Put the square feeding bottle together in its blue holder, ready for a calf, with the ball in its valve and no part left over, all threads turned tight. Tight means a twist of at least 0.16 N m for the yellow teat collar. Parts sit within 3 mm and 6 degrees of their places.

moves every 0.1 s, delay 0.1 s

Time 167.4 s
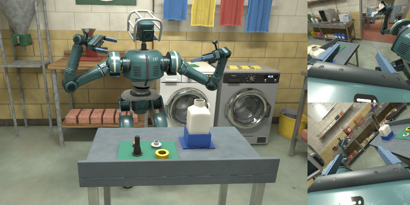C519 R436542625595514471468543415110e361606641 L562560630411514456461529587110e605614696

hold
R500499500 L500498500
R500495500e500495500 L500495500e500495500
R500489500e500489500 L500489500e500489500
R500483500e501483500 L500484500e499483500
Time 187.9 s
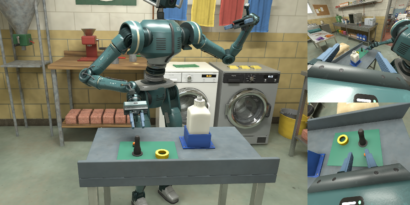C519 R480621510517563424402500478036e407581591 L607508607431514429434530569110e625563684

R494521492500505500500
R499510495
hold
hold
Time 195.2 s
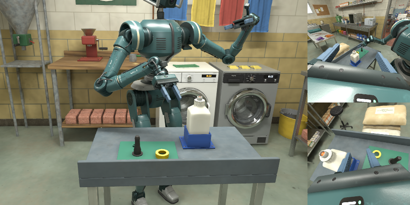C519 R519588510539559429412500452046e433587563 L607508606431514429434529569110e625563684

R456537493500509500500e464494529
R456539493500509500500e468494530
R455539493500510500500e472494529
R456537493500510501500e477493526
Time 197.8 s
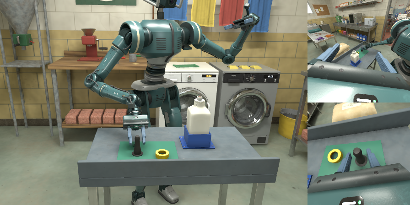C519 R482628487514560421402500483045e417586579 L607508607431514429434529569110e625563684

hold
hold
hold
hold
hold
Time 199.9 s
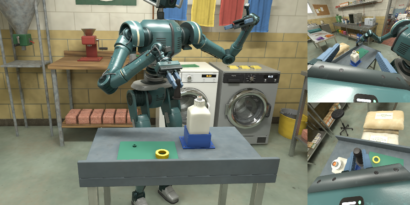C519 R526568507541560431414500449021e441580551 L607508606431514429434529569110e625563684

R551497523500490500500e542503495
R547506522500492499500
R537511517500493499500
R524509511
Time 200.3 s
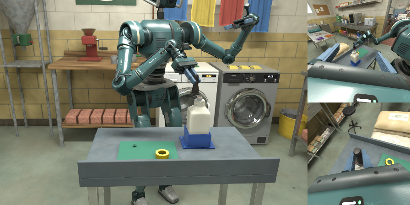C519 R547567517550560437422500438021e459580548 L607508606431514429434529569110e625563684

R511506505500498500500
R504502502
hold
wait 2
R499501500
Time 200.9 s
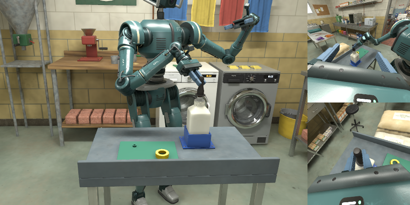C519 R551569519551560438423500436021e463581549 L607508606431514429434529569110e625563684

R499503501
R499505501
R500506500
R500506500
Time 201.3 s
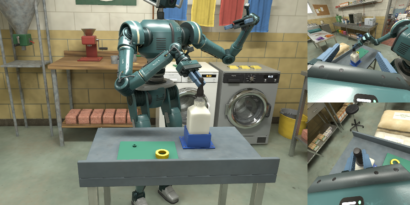C519 R551571519551560438423500436021e462582549 L607508606431514429434529569110e625563684

R500506500
R500506500
R500506500
R500505500
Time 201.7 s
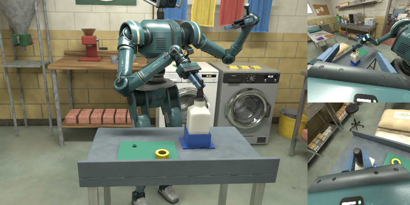C519 R551573519551560438423500436021e461582550 L607508606431514429434529569110e625563684

R499505500
R499505500
hold
hold
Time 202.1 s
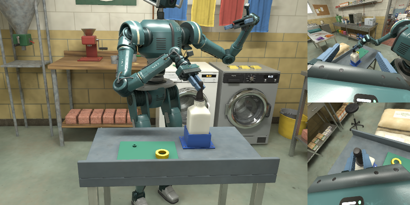C519 R551575519551560438423500436021e460583551 L607508606431514429434529569110e625563684

hold
R500500500500500500511
hold
hold
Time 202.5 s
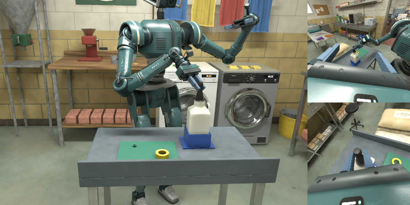C519 R551575519551560438423500436030e459583551 L607508606431514429434529569110e625563684

hold
R497498504
R490496512e495503504
R483489513502500501500e495501501
R479479505504501502500
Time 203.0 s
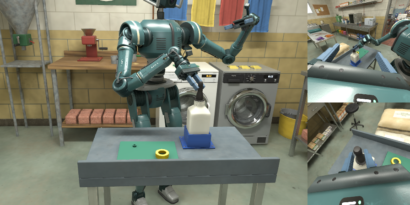C519 R549574521551560438423500436032e459584551 L607508606431514429434529569110e625563684

R479470492507503504540
R479464482510504505540e509471474
R477466474512504507540e501460469
R474477470513505508533e490456471
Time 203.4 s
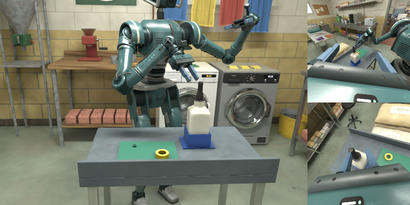C519 R540563519547568443421502438045e460577545 L607508606431514429434529569110e625563684

R473496469514506508500e478461478
R475522473514506508500e471475489
R478540477513505508500e474492499
R481548480511504507500
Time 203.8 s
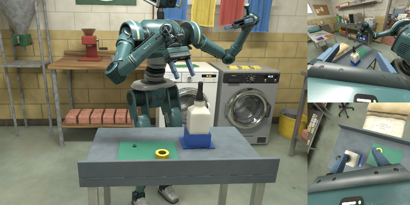C519 R530561507534582454417504445078e452562536 L607508606431514429434529569110e625563684

R483550482511504506500
R483550483510504506500
R482550483510504506500
R482550483510504506500
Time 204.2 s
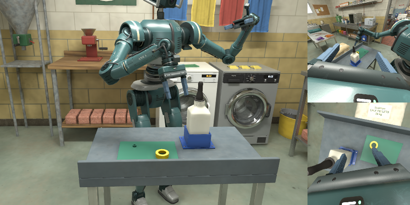C519 R523581499523591467413504451078e446565538 L607508606431514429434529569110e625563684

R483548483510504506500
R484548483510504506500
R483549482510504507500
R483549483510504507500
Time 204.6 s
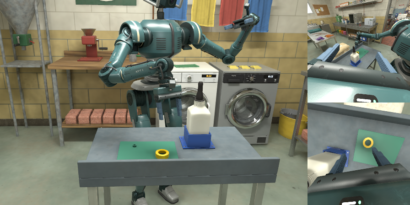C519 R516602492514597480410504456078e446568540 L607508607431514429434529569110e625563684

R484547485510504506500
R487546488510504505500
R491539493508503505500
R495529497505502504500
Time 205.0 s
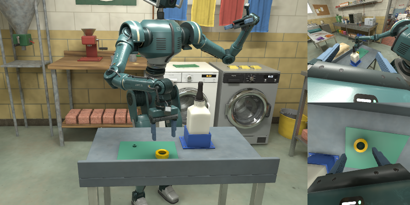C519 R509622486504600495408502462078e452569540 L607508606431514429434529569110e625563684

R498517499503501502500
R499507500501501501500
hold
hold
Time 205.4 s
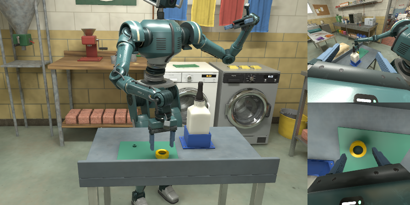C519 R508631485500600501407500464078e458570540 L607508606431514429434529569110e625563684

hold
hold
R501509500
R502517501499500500500
R502520502
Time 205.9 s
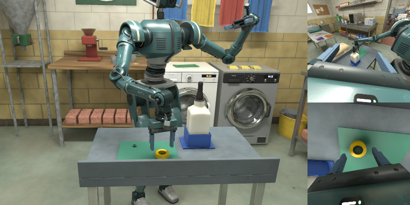C519 R508632485500600500407500464078e458570540 L607508607431514429434529569110e625563684

R501515500
R500509500
hold
hold
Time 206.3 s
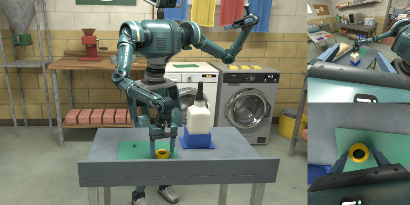C519 R509638485500600500407500464078e460572541 L607508606431514429434529569110e625563684

R500500500500500500468
hold
hold
hold
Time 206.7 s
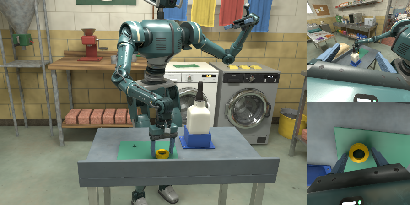C519 R509639485500600500407500464068e460572541 L607508606431514429434529569110e625563684

hold
hold
hold
hold
R500488500
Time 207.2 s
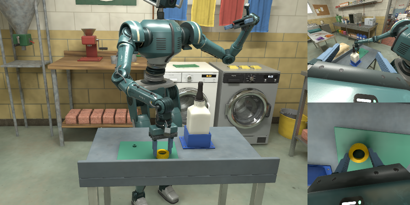C519 R509639485500600500407500464056e460572541 L607508606431514429434529569110e625563684

R501475501
R504461503500497500500
R508453506500495500500
R513447509500494500500
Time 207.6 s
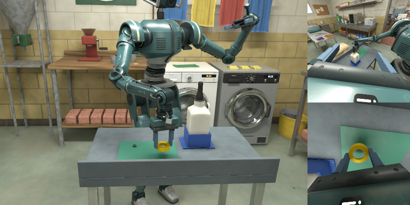C519 R510627486500600499408500461056e457570540 L607508606431514429434529569110e625563684

R515447512501494500500
R517447513501493500500
R517448513501493500500e502474487
R517447513501494500500e500466485
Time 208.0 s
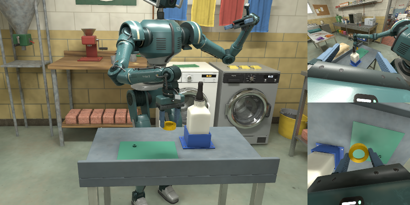C519 R516605491500600499412500453056e457565537 L607508606431514429434529569110e625563684

R515447513501494500500e501462485
R516448513501494500500e503461487
R516448513500494500500e505458488
R516447513500494500500e508456490
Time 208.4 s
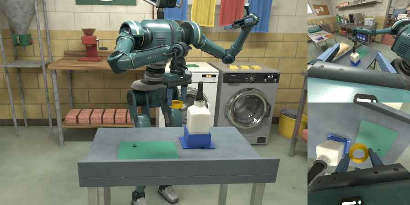C519 R523583497500600500417500445056e458550531 L607508606431514429434529569110e625563684

R517447513500493499500e509455493
R519448515501493499500e513453495
R522453518501492500500e516456499
R530465524500491500500e520461502
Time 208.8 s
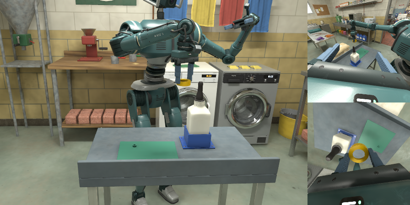C519 R530561503500600500422500437056e461531527 L607508606431514429434529569110e625563684

R537480530500490500500e525470504
R537501531500491500500e525489504
R534514528500492500500
R525520521500494500500
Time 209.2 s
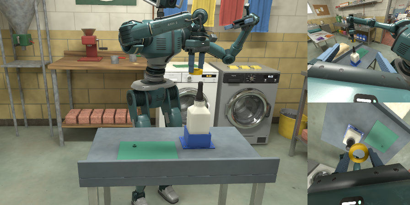C519 R544556515500600500432500427056e471519529 L607508607431514429434529569110e625563684

R516515513500496499500
R508509507
hold
hold
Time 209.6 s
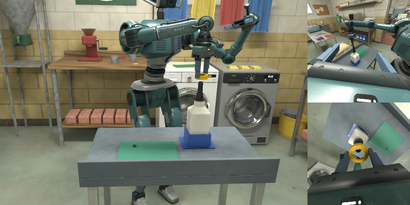C519 R550561520500600500435500424056e477522529 L607508606431514429434529569110e625563684

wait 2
R500504501500497500500
R500508502500494500500
R500515502500490500500
R500519501500487500500
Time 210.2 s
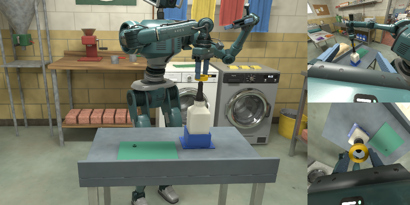C519 R550563521501600500440500420056e476523529 L607508606431514429434529569110e625563684

R500523500500484500500
R500525500500482500500
R500524500500483500500
R499521500500486500500
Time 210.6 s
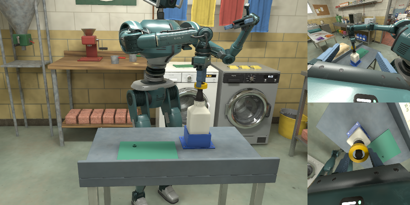C519 R550573521500600500460500408056e476527529 L607508606431514429434529569110e625563684

R500517500500490500500
R500516500500495500500
R500515500500498500500
R499516500
